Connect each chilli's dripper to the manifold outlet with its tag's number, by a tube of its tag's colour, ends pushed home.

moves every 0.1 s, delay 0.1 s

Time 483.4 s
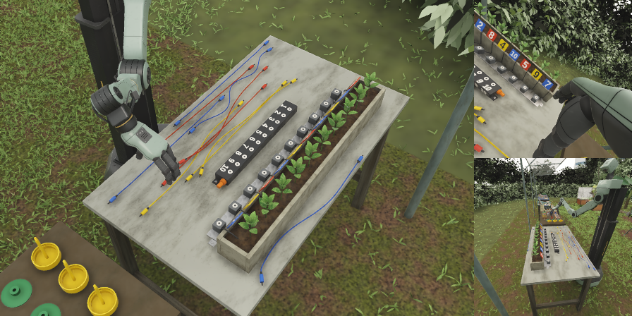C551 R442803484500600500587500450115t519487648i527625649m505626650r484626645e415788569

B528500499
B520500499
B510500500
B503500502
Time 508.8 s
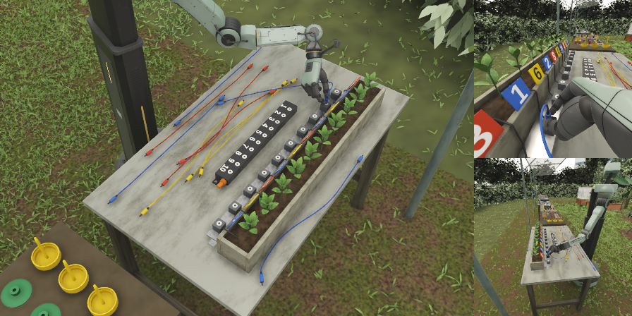C551 R588855614547581467441502420002t521543647i522574650m509553578r486551568e491811663

R501494499501500502500t499497501r500499506
R503490498502500505500t499497501i499499500r500499507
R504488497503500506500t499498501m499498505r500499506
R504488497503500505500r500498505
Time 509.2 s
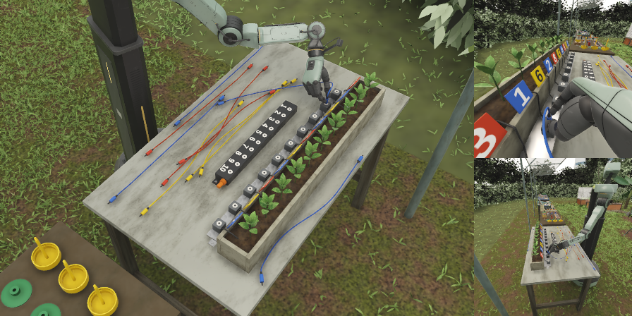C551 R589852614543585469441500419004t520540648i521574650m508552584r486550576e494808662

R502493499502500503500m500499504r500499503
R500498500m500501502r500499502
Rm500501502
Rt500501500i500499500m500502502
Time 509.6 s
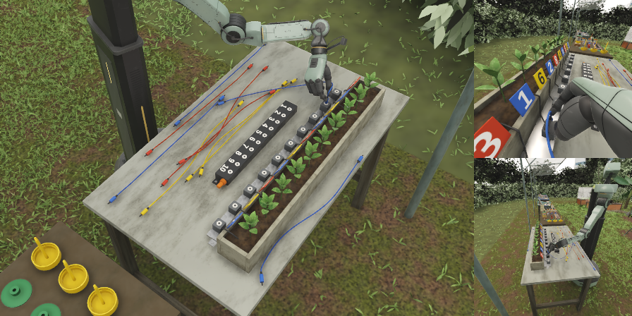C551 R589850613540587471441500419004t520539649i521574650m508551588r486548580e496806661

Rt500505500i501496500
Rm500501501
Rt500505500i501496500
Rt500502499
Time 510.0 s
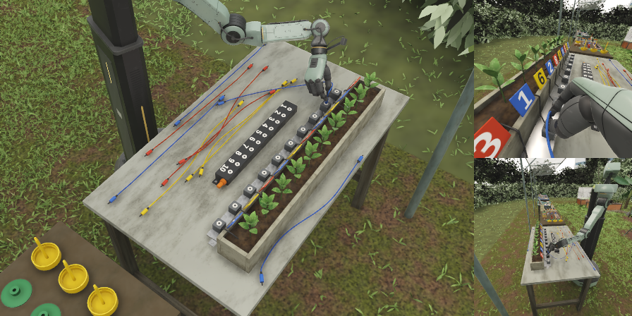C551 R589850613540587471441500419000t520544649i522570650m508553589r486548580e496806661

Rt501507498i501492498m500500498r500500498
Rt500501500i500498500m499500500r500501500
Rt500504499i500496499
Rt500510497i501490497m500500497r500501497
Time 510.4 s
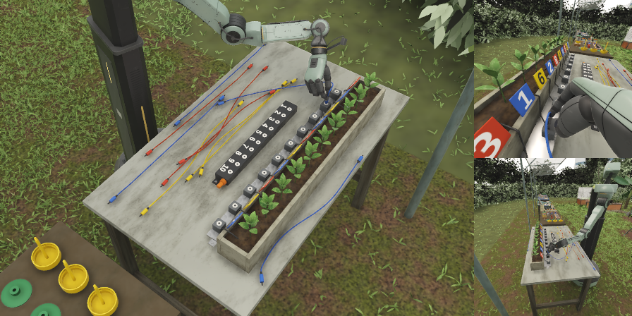C551 R589850613540587471441500419000t520545648i522568650m507553589r486549579e496806661

Rt501515495i502485494
Rt501513496i502488495m501500496
R500503500t501511496i502490496m500500496r500500497
R500505501t501510497i502491497m500500496r500500497
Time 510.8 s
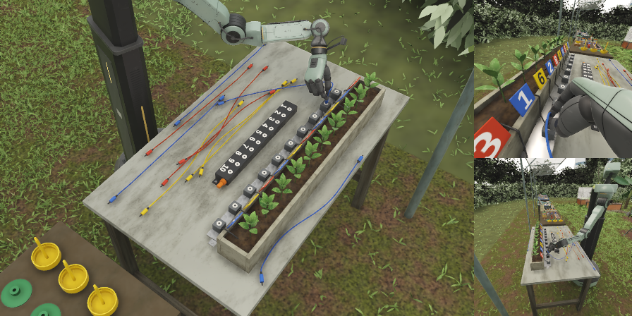C551 R590850613541586470441500420000t520546648i522567649m508553584r486549575e496806661

R499507501m500500496r500500497
R499510501t501511496i502489496m500500496r500501497
R500512501m500500496r500501497
R500513501t500511497i501489496r500501497
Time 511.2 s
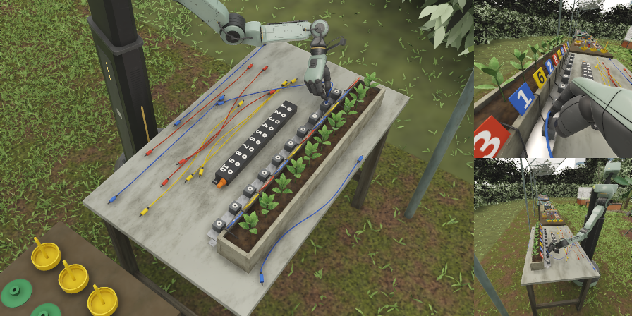C551 R590851614541586470441500420000t521546648i523567649m508553579r486550571e496806661

R499515501t500512496i501487496m500501497r500501497
R499516502t500515495i501485495r500501497
Rm500501498
R500513501t500513496i502486495
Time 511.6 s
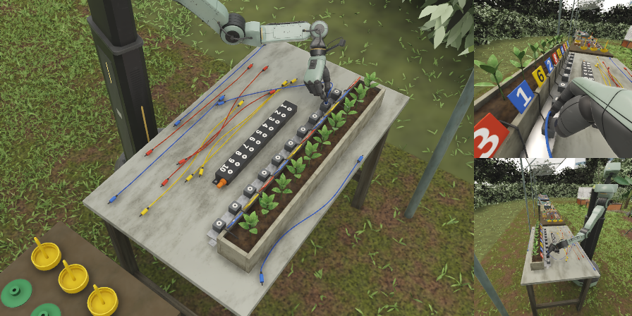C551 R589852614542586470440500420000t521547648i522567650m508554576r486551568e496806662

Rt500512496i502488495
Rt500511497i502489496
R500512501t500510497i502490497
R501506500t500511496i502488496
R501501500
R502500500
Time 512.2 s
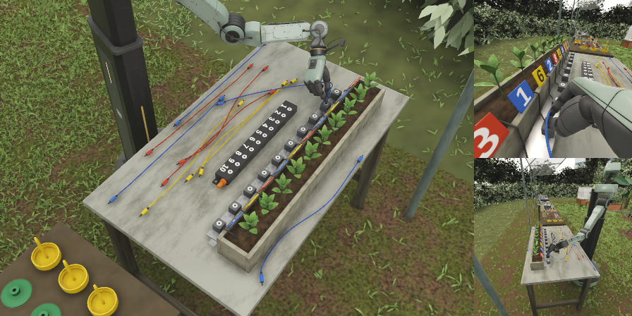C551 R589852614541586470441500420000t521547648i523568650m508554576r486551567e496807662

R501499500t500510497i501488496
Rt500506498i500492497m500500502r500499503
Rt500498500i500500499m500499505r500497507
Rt500493501i499505500m500497510r500498508
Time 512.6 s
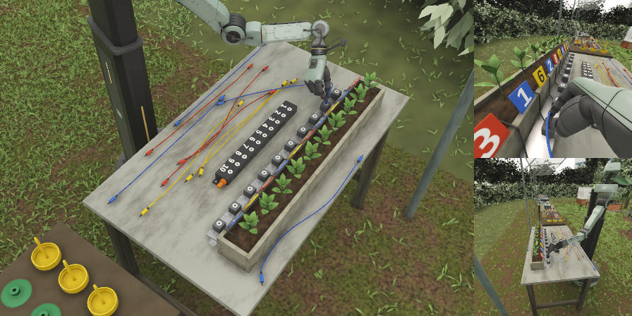C551 R589852614540587471441500420000t519546648i522568650m508554578r486550570e496806662

Rt500492501i499506501m500499511r500499507
Rt500493501i499505501r500500506
R499498501t500497500i500502500
R493492508m500500502
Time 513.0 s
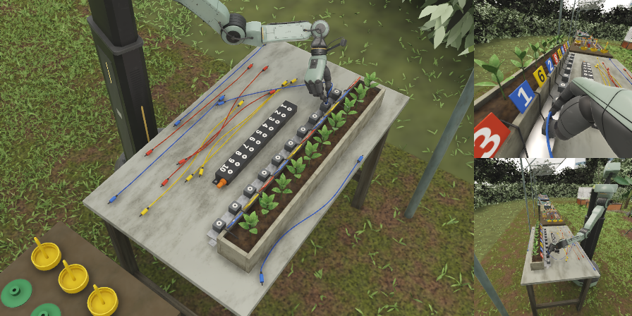C551 R589852614540587471441500419006t519538649i521574650m508553588r486549579e496806662

R486485516t500501500i500499500
R484479526500499500500
R484475531500497500500
R481478527502492502500
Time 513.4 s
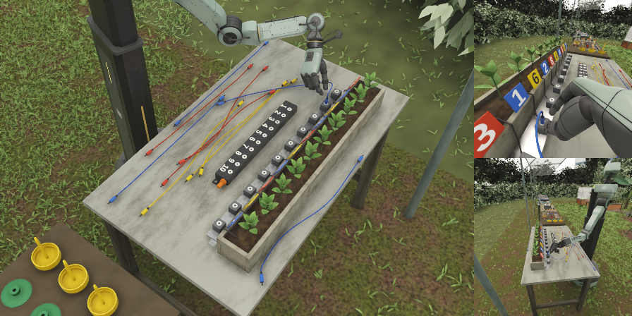C551 R583843625542586472443501418004t519539649i521573650m508552590r486549579e490812666

R476483520505487506500
R469489513505484509500
R461497506505482510500
R466502501503485509500
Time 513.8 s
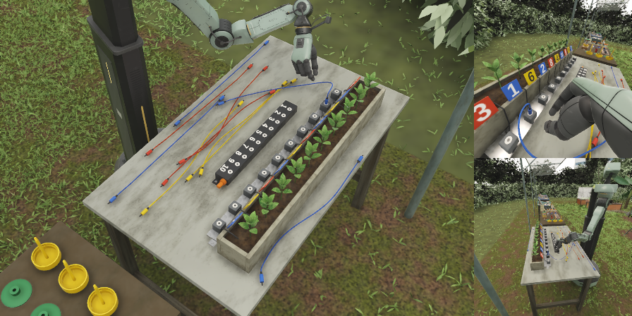C551 R569838632536592488463502407004t519539649i521573650m508552590r486549579e477820666

R484502500
hold
R501501500
hold
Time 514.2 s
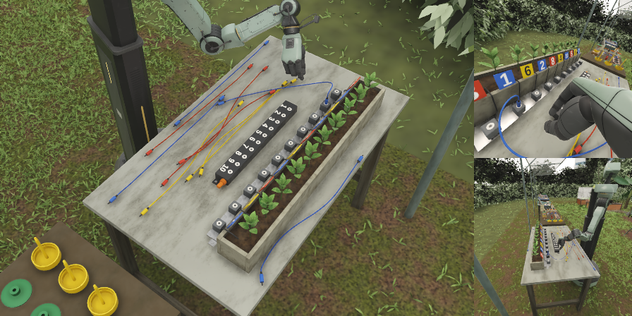C551 R565839632533594490469501405004t519539649i521573650m508552590r486549579e474822666

R499500500
R500501500e498497500
Re497492499
Re495489499
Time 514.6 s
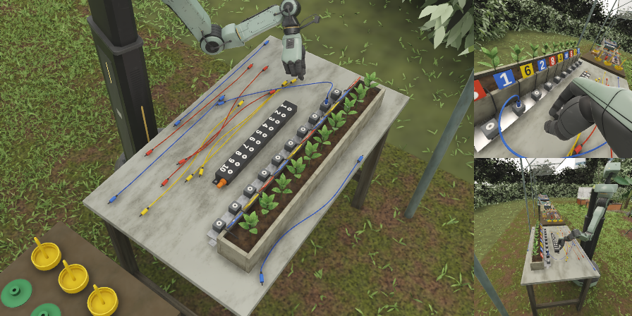C551 R565839632533594490469501405004t519539649i521573650m508552590r486549579e473821666

Re494487499
R499500500e494486499
Re494485499
Re494486499
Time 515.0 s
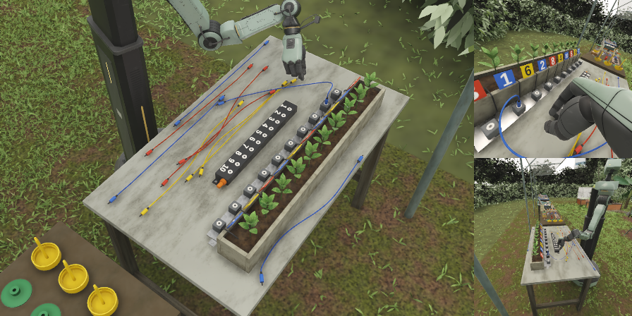C551 R565839632533594490469501405004t519539649i521573650m508552590r486549579e471814666

R500500500e495487500
R500499500e497490500
Re498493500
hold
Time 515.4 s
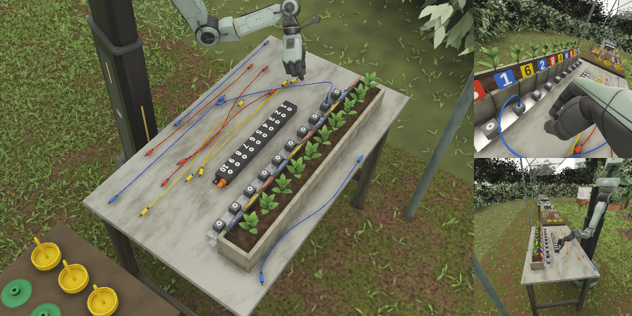C551 R565839632533594490469501405004t519539649i521573650m508552590r486549579e469810666

hold
hold
hold
R481502498501491505500
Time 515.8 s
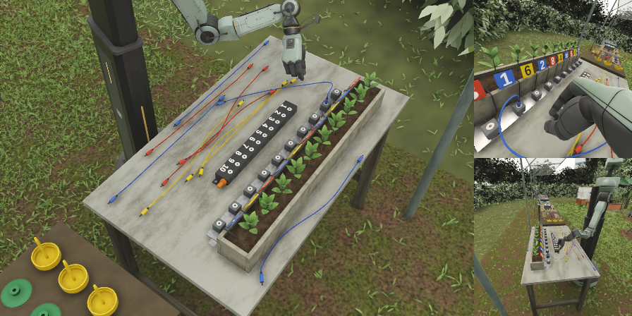C551 R565839632533594490469501405004t519539649i521573650m508552590r486549579e469810666

R462505496501483511500
R454508495499482514500
R455508495497483515500
R457510496495483516500
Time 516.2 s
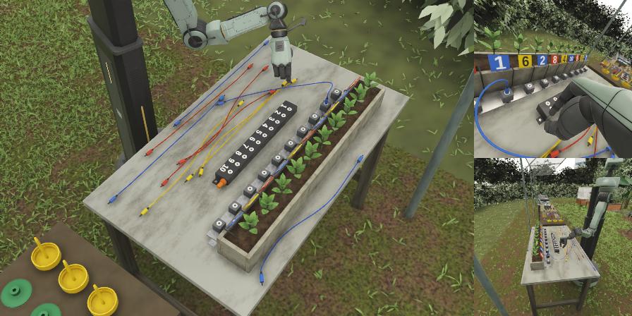C551 R544842630513599495498495400004t519539649i521573650m508552590r486549579e454816664

R458510497494483517500
R458510498494484518500
R457510498493485520500
R457511498491485521500
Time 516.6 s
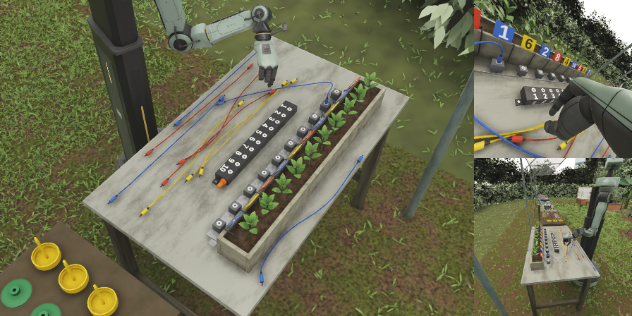C551 R526846629490599487522489403004t519539649i521573650m508552590r486549579e439819665

R458511498491485521500
R458512499491486522500
R458512499491487523500
R461513499491489522500
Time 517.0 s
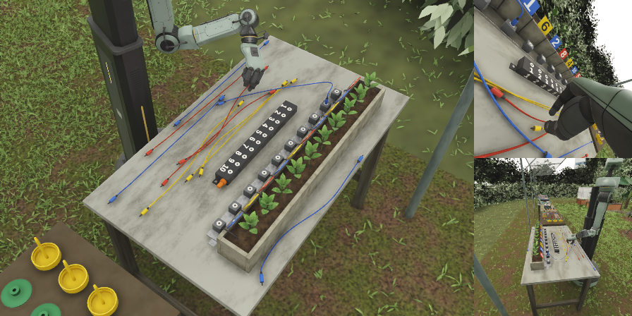C551 R504852627461585466549488414004t519539649i521573650m508552590r486549579e425820664

R465514499492491520500
R472515499495496517500
R480517499498501515500
R490516499500506513500
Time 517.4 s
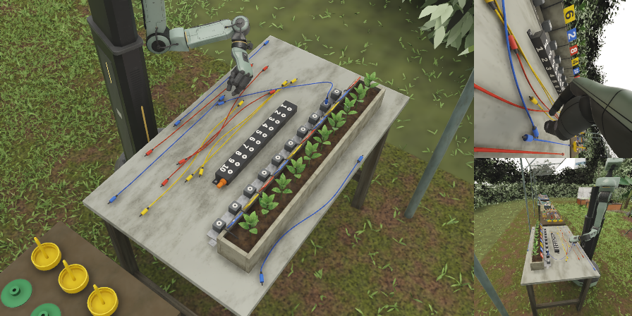C551 R492857626445572458556495417004t519539649i521573650m508552590r486549579e419820664

R498513498501509510500
R501507499501506505500
hold
hold
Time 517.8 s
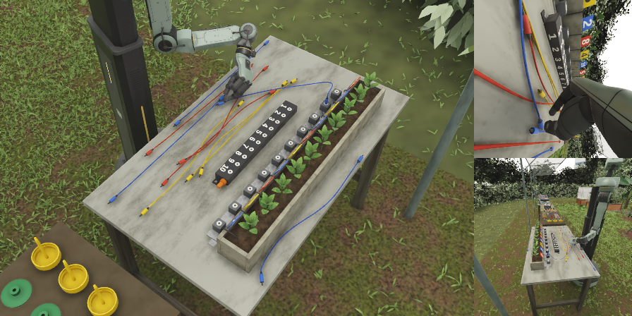C551 R491861626435567464549501413004t519539649i521573650m508552590r486549579e425820664

hold
R501506500
R501512500
R500514499
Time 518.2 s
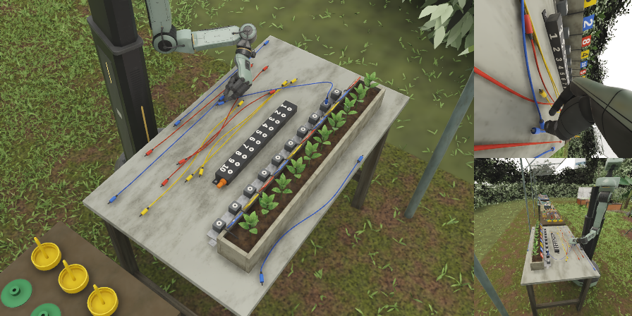C551 R491863626435567464549500413004t519539649i521573650m508552590r486549579e426820664

R500513499
R500511500
R500508501
R500505500
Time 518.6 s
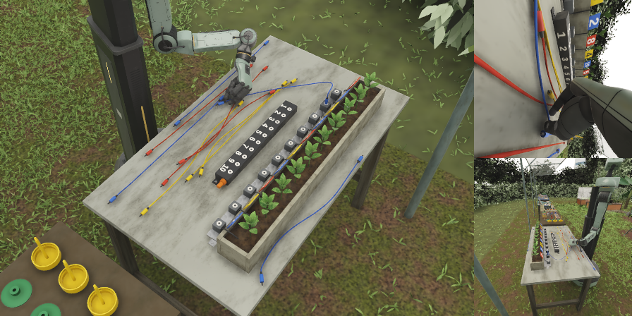C551 R491868626435567464549500413004t519539649i521573650m508552590r486549579e426820664

hold
Rt500504500i501496500
Rt500505500i501495500
Rt500505500i501494500
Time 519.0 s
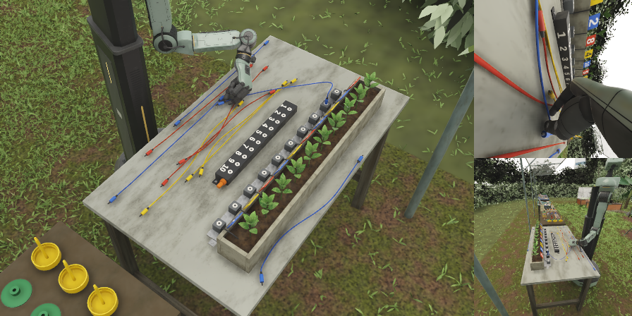C551 R491868626435567463549499413000t520543649i521571651m508552590r486549579e426820664

Rt500505500i501493500
Rt500505500i501492499
Rt500505500i501491499
Rt500505500i502490498
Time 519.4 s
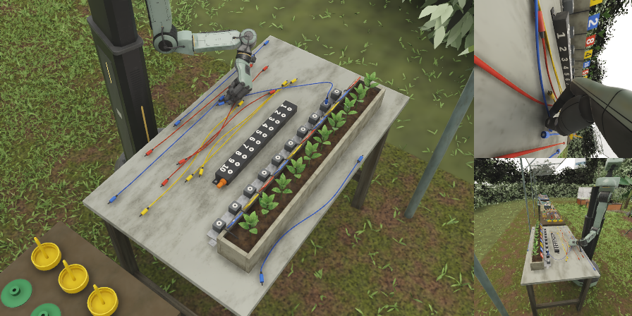C551 R491868626435567463549499413000t520548649i521569652m508552590r486549579e426820665

Rt500505500i502490498
R498501498t500507499i502490497
R497497494t500506498i502490497m500500499
R494495487501498500500t500509496i502486496m500500497r500500497
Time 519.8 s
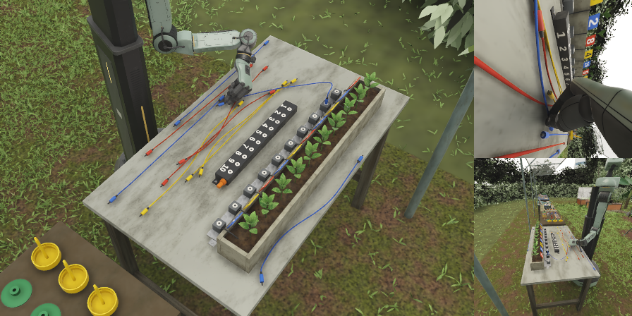C551 R491867625435567464549500413000t520550650i522568652m508552589r486549579e425820664

R491495480500495500500t500510496i502484495m500499496
R489497477500494500500t500510497i502486496m500500496r500500496
R490499477500495500500t500512496i502487496m500500496r500500497
R492502480500496500500t501513496i503486496m500500496r500500497
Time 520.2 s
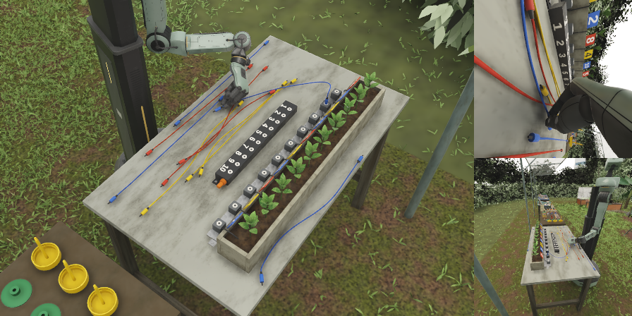C551 R487866615438567460555501416000t520548650i522566651m508552585r486549575e418819665

R494506484499496500500i503485495m500500496r500500497
R496506490t501512496i502488496m500500498
Rt500503498i500497499m500500503r500500502
Rt499494499i498507500m500500507r500500506
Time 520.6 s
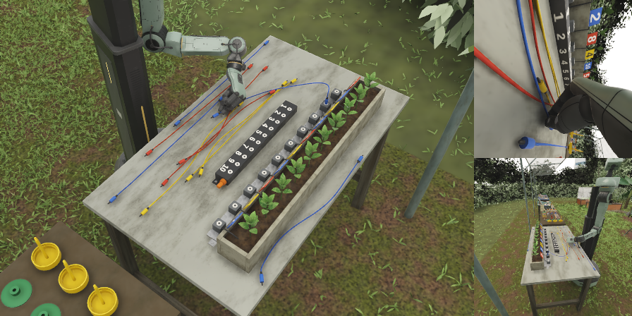C551 R485867610439567457558500418000t520546649i523564651m508552583r486549574e415819665

Rt499491499i498514501m500501508r500500507
Rt499491499i497517500
Rt500494500i499512498r500500502
Rt500498500
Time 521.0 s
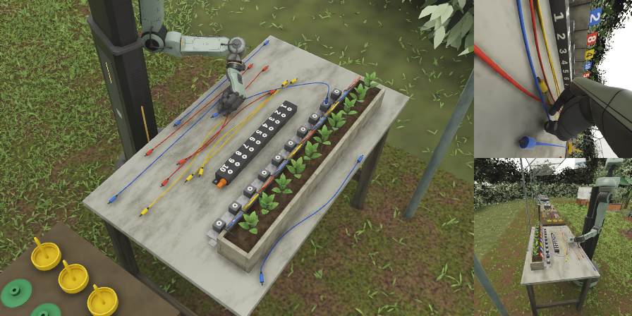C551 R485868610439567457558500418009t519537648i520578651m508553590r486549580e415819665

Ri500500499
R500496499t500501500i500497501
R499490499i500496501
R496487498498500503500
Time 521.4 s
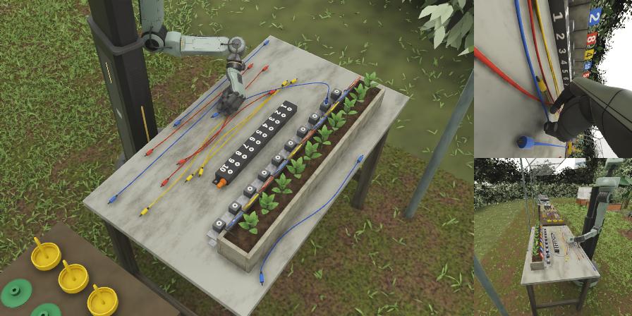C551 R484865610439566457558500418008t519537649i521576650m508553590r486549580e414819665

R492488495493500508500i500498500
R490491493491500510500
R489495493491500509500
R491498495494500507500
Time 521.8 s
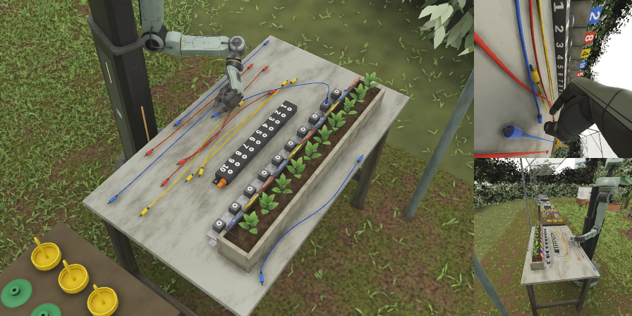C551 R480861607432553450558498419007t519537649i521575650m508553590r486549580e415819665

R495499498497500504500
hold
hold
hold
R501507499500502499500
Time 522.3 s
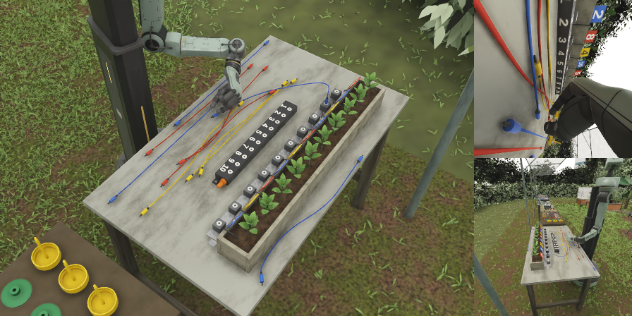C551 R479861606430549449558498419007t519537649i521575650m508553590r486549580e415819665

R501513498501504498500
R501514499501504498500
R501514499501503499500
R500512499500502499500
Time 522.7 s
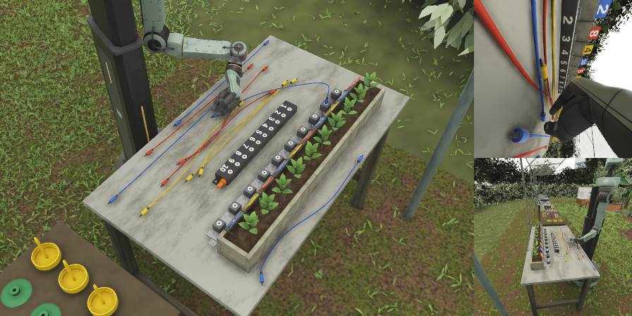C551 R479866606428551453554497416007t519537649i521575650m508553590r486549580e418819665

R500509500500501499500t500501500i500498500
R500506501i500499500
R500505501t501505499i501495499m500499498r500500499
R500505500t502509498i502490498m500499496r500500496
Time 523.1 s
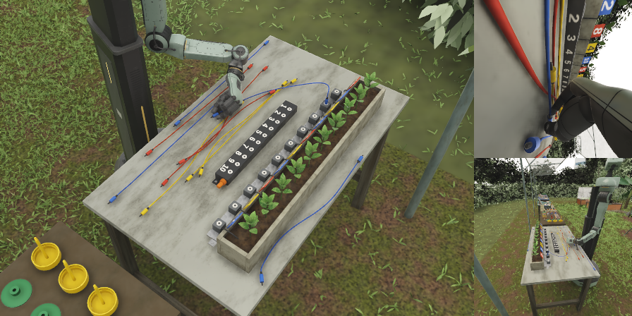C551 R479869606428552454552496415007t518538649i521575650m508553590r486549580e419819665

Rt502510498i502488497
R500504500t502508498m500500496r500500496
R499503501t501506499i502489497m500500496r500500497
R499500501m500500496r500500497
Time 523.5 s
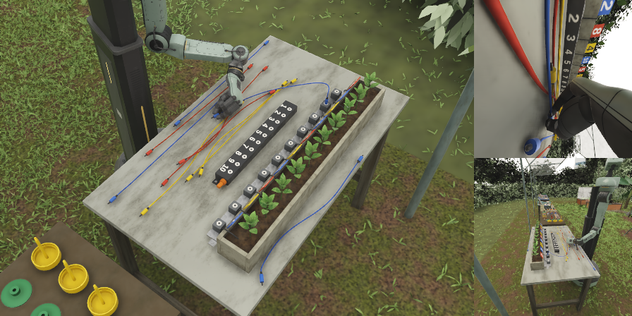C551 R480868606428552453552496415000t519545647i521573650m508552585r486549575e419820665

R499497501i502488497m500500496r500500497
R499492501t501506498m500500496r500501497
R500487500t501505498i501494498m500500496r500501497
R500484500t500503499i500497499m500501497r500501497
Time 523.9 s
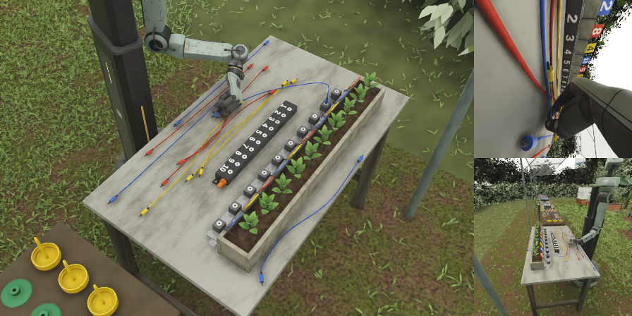C551 R479865606428552454553497415000t520544648i522571650m508552579r486550571e418820665

R500482500m500501499r500501499
R500486500m500500501
R500494500m500500502r500500502
hold
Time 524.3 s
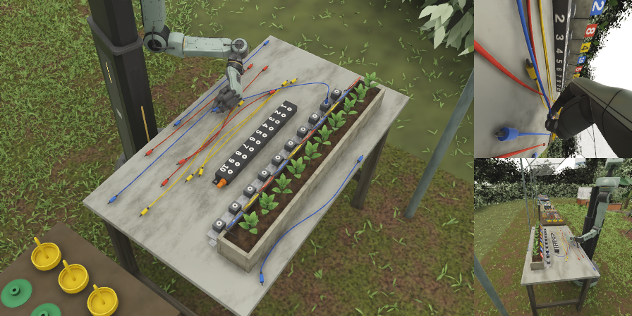C551 R479860606428552454553497415000t519543648i521571650m508553579r486550570e417819665

Rt501503499
Rm500500501
R502493503500497498500t501504499i501496499
R506481509500492495500r500500499
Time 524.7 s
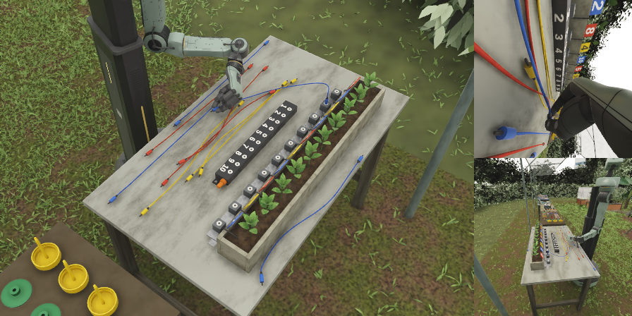C551 R480859606430553453554497416000t520543648i521571650m508553580r486550571e416819665

R509470515499489494500m500500499
R512462518498488493500t500505499i500495499
R515457521498489493500t500506498i500493498m500500498r500501498
R518455523497490493500t500507498i501492498m500501497
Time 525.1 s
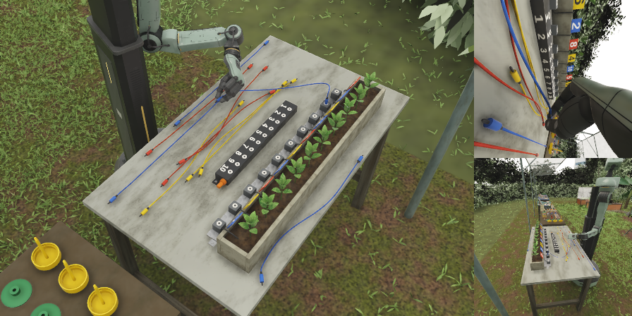C551 R485845613443558442566489426000t520544648i521572650m509553579r486550571e410819663

R522457524499493491500t501508498i502491497r500501498
R527462526504498486500t501509497i502489496
R531470528509502481500t501511497i502488496m500500499r500501499
R535479529512504479500i501489496
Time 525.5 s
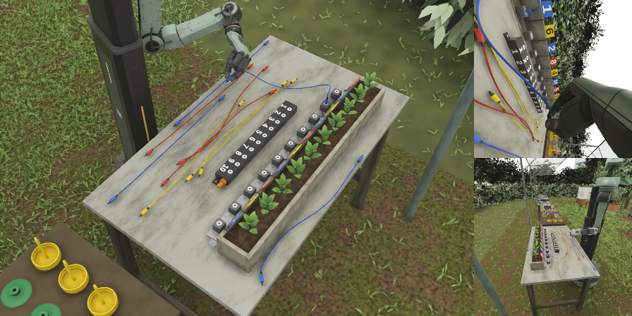C551 R496828624460569439569478430000t520544648i522571650m509554577r486551568e417819663

R538486530514504479500
R539490531515504478500r500500499
R538493530516505477500t501509497i501490497
R538495530518505477500t501510497i502489497
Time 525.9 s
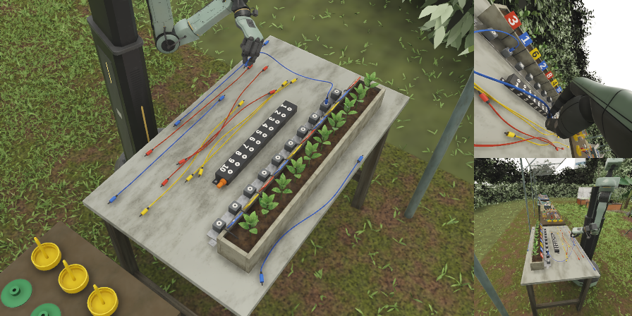C551 R516823640487591461553473420000t520545648i521571650m509554576r486552567e431820666

R538495530518505478500
R538495529518506480500
R539496528518508482500
R541498527518509485500
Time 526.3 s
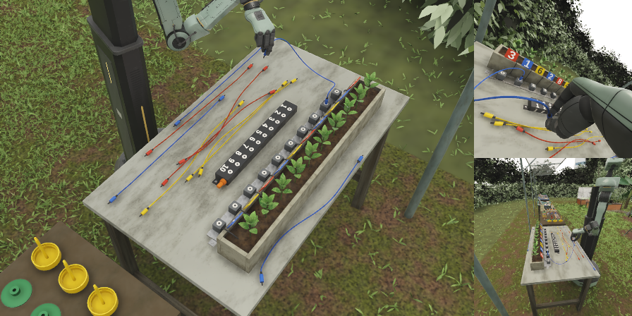C551 R532821652512598484540481410000t520545648i522571650m509554576r486552567e442818669

R539502512515510487500
R534507487512511488500
R522511465509512488500
R508513452506512488500
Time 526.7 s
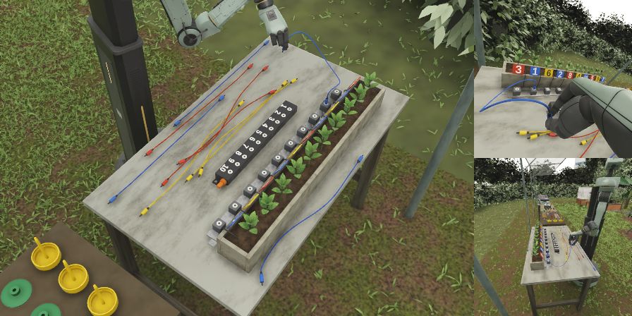C551 R550824652532595502519495402000t520545648i522571650m509554576r486552567e449817668

R499514447505513489500
R497514446504513489500
R497515447503513489500
R498517447502513489500
